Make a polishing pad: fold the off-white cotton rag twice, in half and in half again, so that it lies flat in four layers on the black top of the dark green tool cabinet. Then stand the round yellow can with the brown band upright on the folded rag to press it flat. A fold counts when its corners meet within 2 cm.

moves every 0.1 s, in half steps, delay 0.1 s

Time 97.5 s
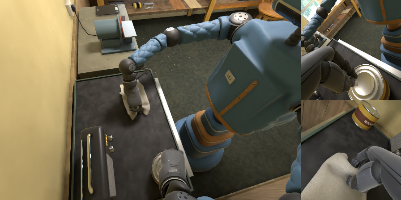C558 R489661342498600506525507403000t518545621i526570624m506544569r487540561e532609418 L523626266500600500490500401000t513459621i524450625m506456569r487459561e590595237

R501502503t501509497i499490498m500500497
R501500503t501511496i499488497m500500497r500501497
Rt501512495i499487496m500500497
R503500503i499487496
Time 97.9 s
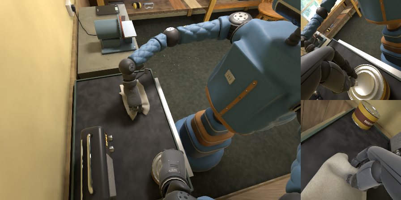C558 R489661342498600507525507403000t518547621i525569624m506544566r487541558e532609418 L523626266500600500490500401000t513459621i524450625m506456569r487459561e590595237

R503498503m500501498r500501499
hold
Rr500501499
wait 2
R502486505498500499500
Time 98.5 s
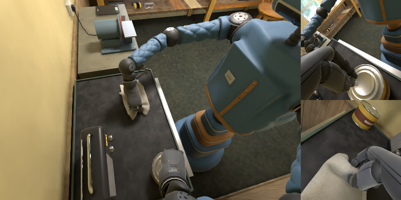C558 R489661342498600507525507403000t517548621i525568624m506545563r486542556e532609418 L523626266500600500490500401000t513459621i524450625m506456569r487459561e590595237

R502474507496500499500
R502468507496500499500t502511496
R501466509494500498500
R500460513492500497500
